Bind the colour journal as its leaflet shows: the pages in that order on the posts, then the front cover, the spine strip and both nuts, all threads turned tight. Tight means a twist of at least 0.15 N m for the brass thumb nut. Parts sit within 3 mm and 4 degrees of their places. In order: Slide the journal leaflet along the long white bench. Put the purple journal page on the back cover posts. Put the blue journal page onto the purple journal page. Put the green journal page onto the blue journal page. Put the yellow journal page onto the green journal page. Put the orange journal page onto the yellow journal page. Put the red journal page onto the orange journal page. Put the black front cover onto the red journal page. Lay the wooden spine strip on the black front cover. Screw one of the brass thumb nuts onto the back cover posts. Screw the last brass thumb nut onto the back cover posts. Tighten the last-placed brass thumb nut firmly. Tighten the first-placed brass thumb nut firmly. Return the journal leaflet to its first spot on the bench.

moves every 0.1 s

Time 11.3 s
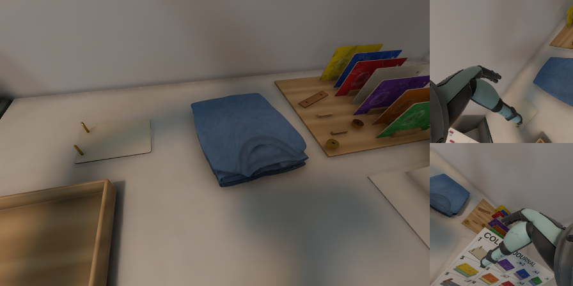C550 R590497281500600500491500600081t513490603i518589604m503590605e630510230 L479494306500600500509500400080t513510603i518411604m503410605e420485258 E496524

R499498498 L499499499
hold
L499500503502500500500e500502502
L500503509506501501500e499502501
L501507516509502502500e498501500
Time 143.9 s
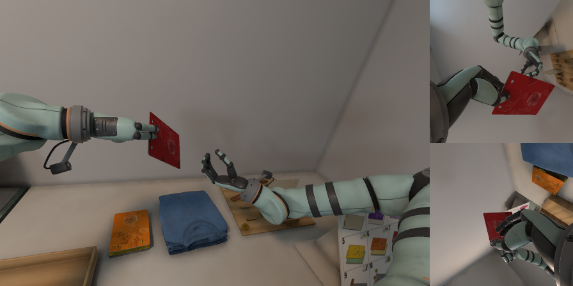C524 R508555355443421525422561513017t513525605i518554606m503554605e602532308 L471540342544536582412534532000t514467604i517457605m504458605e418547244 E460515

R525512515486514520500 L474542477511509525500
R525511516485515520500i500499500 L476542476510507527500
R525510516485515520500 L478542475509506528500
R525510516485515521500 L482541476507505528500
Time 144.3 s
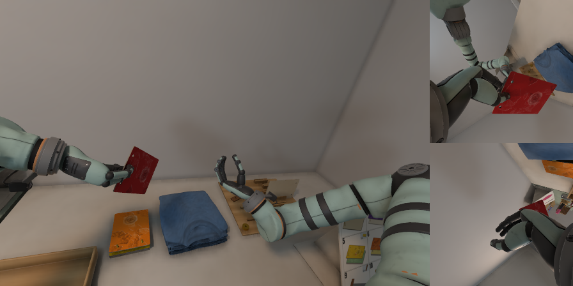C524 R522561364479419555410538521018t513524605i517555606m503554605e598533312 L459562331538539584412487545000t513467604i517457605m504458605e407548236 E460515

R525510516485515521500 L486540479505503529500
R524510517485515521500 L489539483505502529500
R524510518485515521500 L493538487506501529500
R525509518485515521500 L497538492506500529500
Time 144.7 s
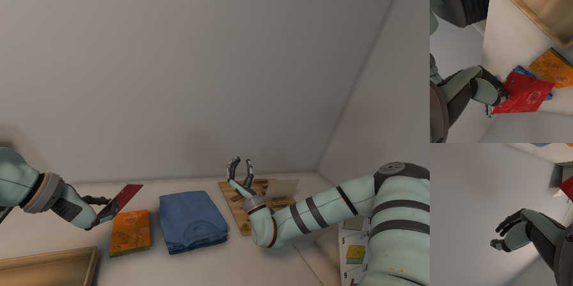C524 R534567373516433572408516535017t513524605i517554606m503554605e594536316 L454580324522545587428448545000t513467604i517457605m504458605e402544230 E460515

R525508517485515521500 L500537498506500528500t499488495
R524508518485515521500 L503536504508500528500
R524508519485515521500 L507537509509499528500
R525508519485515521500 L509537514510499527500
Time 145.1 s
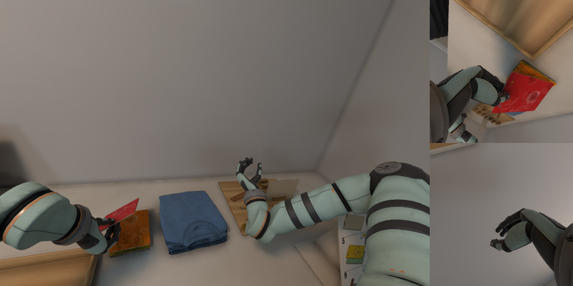C524 R544572381545456578414501551017t513524605i517554606m503554605e593536317 L454595326505541591452421539000t513467604i517457605m504458605e409538236 E460515

R525507519485515521500 L511536517510498527500
R525507519485514521500 L511534517509498523500e542509529
R526507519485514521500 L509531515509498518500e536517523
R526506519485514521500 L506525508506499512500
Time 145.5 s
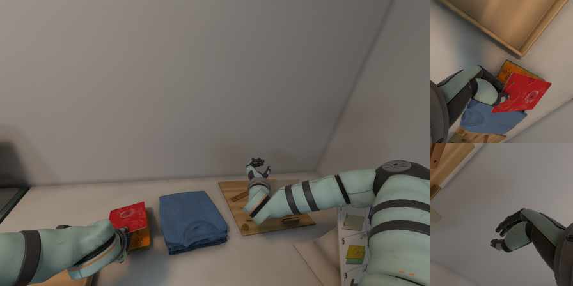C524 R558578391572495569431491572017t513524605i517554606m503554605e594535315 L458612335490526596487404525000t513467604i517457605m504458605e425541248 E460515

R525506520485515522500 L503518502503499506500
R525506520485515521500 L501508500
R526507520485514520500 L500501499500499500500
R527508519486513520500
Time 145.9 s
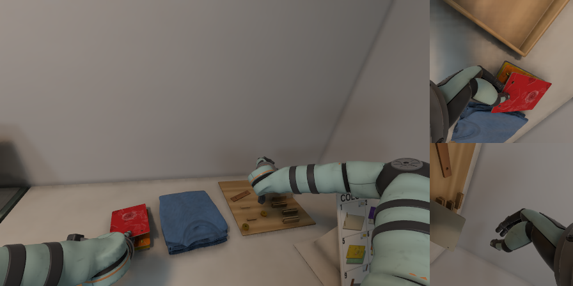C524 R570583400581533548452491587017t513524605i517554606m503554605e594533315 L458617336488523597492403522000t513467604i517457605m504458605e428545250 E460515

R525510518487512518500
R520515514491509514500
R515520508495505509500
R510520504497502504500
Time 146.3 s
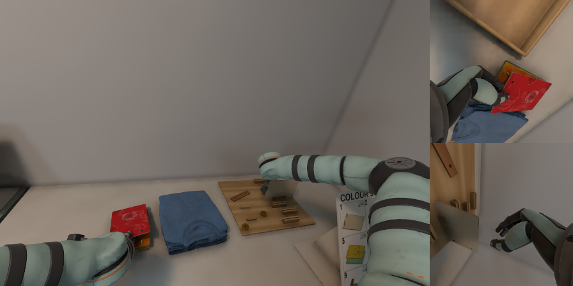C524 R579592406578555530466496594017t513524605i517554606m503554605e592534316 L458617336488523597492403523000t513467604i517457605m504458605e428545250 E460515

R505516501
R503507499
R501501498
Lt499488496m500505497
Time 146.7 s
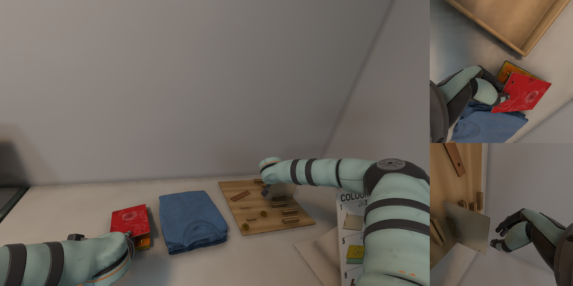C524 R581597407577556529466497594017t513524605i517554606m503554605e592535317 L458617336488523597492403523000t513467604i517457605m504458605e428544250 E460515

hold
hold
hold
L500499499
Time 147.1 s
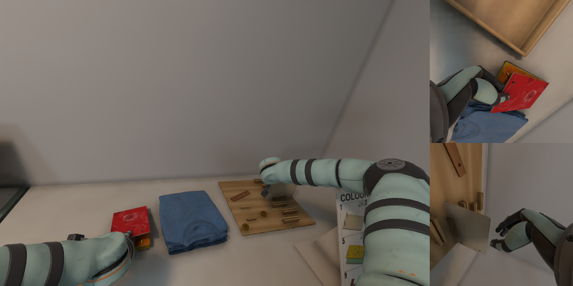C524 R581597407577556529466497594017t513524605i517554606m503554605e592535317 L458617336488523597492403523000t513467604i517457605m504458605e428545250 E460515

hold
hold
hold
R502504499t500505500i500494500m500495500 L500500497499501501500t500485494i500509496m500506497
R504512500e492503506 L500501495497502503500
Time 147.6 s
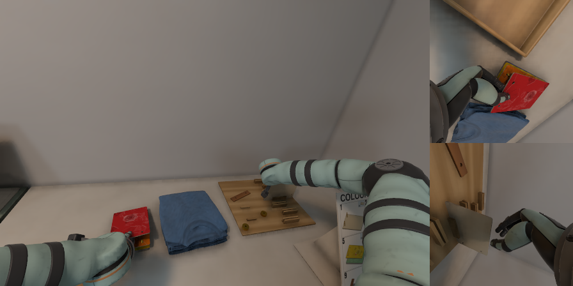C524 R581599407577556529466497594014t513526605i517552606m503552605e591536318 L458618336489525596493403524000t513467604i517457605m504458605e428545250 E460515

R505516500t500505500i500494500m500495500 L501502495496503504500
R505515500t500505500i500493500m500495500 L501502495496503503500
R504510499t500505500i500494500m500495500 L500503495495502501500
R502504498t500505500i500494499m500495500 L500503496494501500500
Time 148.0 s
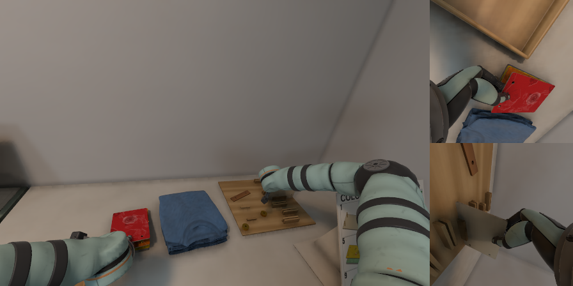C524 R583605407577556529466497594002t513531605i518545606m503546605e589537319 L459620334492531595497405531000t513467604i518457605m504458605e429544250 E460515

Rt500505500m500495500 L499504498494500499500
Rt501505498i500495498m500499499 L499503499495500498500
Rt501512495i499491497m501498498 L499502499495500498500
Rt502518492i499487495m501496497 L499501498494500498500
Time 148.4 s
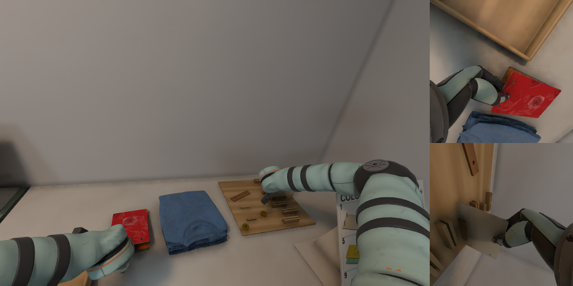C524 R583605407577556529466497594000t513533604i518544606m503545605e589537319 L458622334493540592495408539000t512467604i518457605m504458605e430545251 E460515

Ri499487494 L500501498493500497500
Rt502517493i499486494m500495498 L500501499493500497500
L500500499494500498500
L500499499495500498500
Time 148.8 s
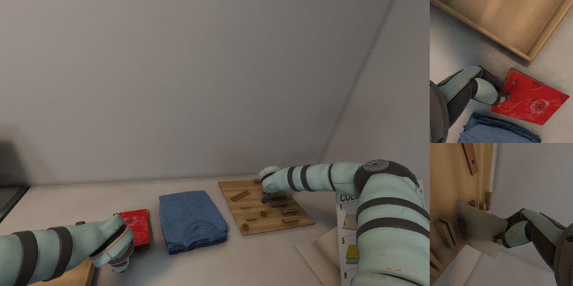C524 R583605408577556530466497594000t514533605i523543606m503543604e589537320 L459623334494549587492413548000t512467604i518457605m504457605e431546251 E460515

Ri493487494
hold
hold
R499490498 L499498499497500499500t501492497i500504498m500504498
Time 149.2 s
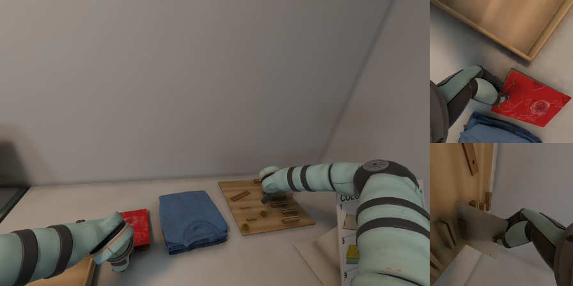C524 R583605407577556529466497594000t513533604i521543606m503543605e589537320 L459624334495550586491414550000t512467604i518457605m504457606e431547251 E460515

R498481498t503518492i495486494 L500497499494500498500t500501500i500501500m500501500
R495470497 L500496499492500497500i500499500m500499500
R492462496 L500496498491500497500t500502500i500499500m500499500
R489456495 L500496498491500497500t500502500i500498499m500498499
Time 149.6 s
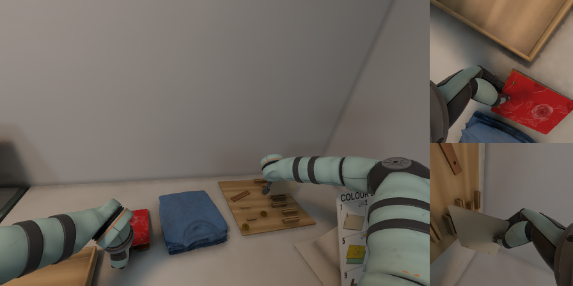C524 R581594407577556530466497594000t513533604i521541605m503545605e592534316 L459623334497560580488420559001t512469604i518455605m505455606e432548252 E460515

R487454495 L501496496492500497500t500502500i500497500m500497500
R486454495501500499500 L503496490494500497500t500509500i500489500m500491499
R484456494502499498500 L506492485496500497500t500511500i500489500m500488499
R481463490505496495500t504519493m501494497 L507480483498499496500t501507500m499491499
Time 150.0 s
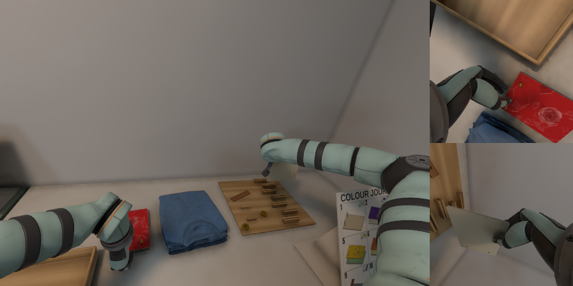C524 R574573404578554532464496593000t513533604i521541605m503545605e595530313 L461621329500567574483427566019t512478604i518446605m505446605e432547252 E460515

R479473486509493490500 L507468485498497492500t501502500
R476483483512491485500 L506458493497494485500
R473490482515489481500t505519492i495487493 L505451501496491478500
R472493481516487480500 L504449505496489474500
